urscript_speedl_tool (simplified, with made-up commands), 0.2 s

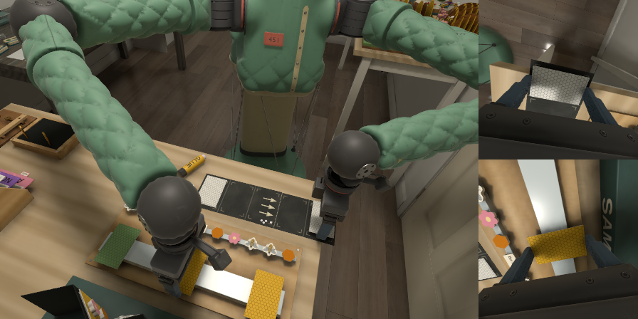R -90 543 216, 0 100 -1, -31 -1 -95, 89. L 214 563 346, 0 100 0, -29 0 -96, 89. Camera 585, 2 73 68, 100 -3 0

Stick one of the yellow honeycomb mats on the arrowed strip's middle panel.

right: speedl(in_tool([0.017, -0.109, -0.024, 0.00, 0.00, 0.00]), a=5)
right: rq_move(74)
left: speedl(in_tool([0.000, 0.000, 0.000, 0.00, 0.00, 0.00]), a=5)
left: rq_move(75)
